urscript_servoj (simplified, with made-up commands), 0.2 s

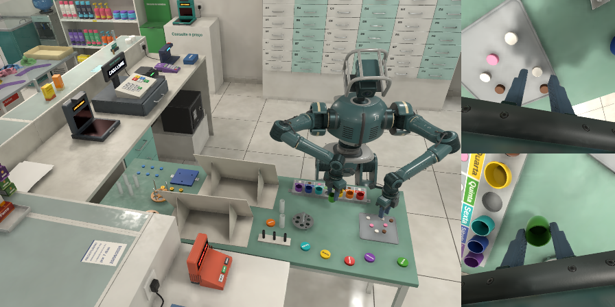R joints 111 41 -118 116 -81 71 -51, 401 -157 93, 0 0 -100, 86 52 0, 37. L joints 102 21 -119 93 -79 66 -73, 468 79 44, 0 0 -100, -65 76 0, 34. Torso joints 424. Base. Camera 1723 -477 1335, -80 -10 -60, -9 99 -6
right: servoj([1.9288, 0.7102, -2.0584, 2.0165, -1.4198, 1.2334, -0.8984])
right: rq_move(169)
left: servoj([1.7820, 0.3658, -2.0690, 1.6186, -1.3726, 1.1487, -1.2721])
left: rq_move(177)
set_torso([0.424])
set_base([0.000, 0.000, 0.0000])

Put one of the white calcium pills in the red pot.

right: servoj([1.9626, 0.7531, -2.0989, 2.2099, -1.4723, 1.2018, -0.7504])
right: rq_move(183)
left: servoj([1.7820, 0.3647, -2.0693, 1.6185, -1.3733, 1.1482, -1.2706])
set_base([0.000, 0.000, -0.0003])
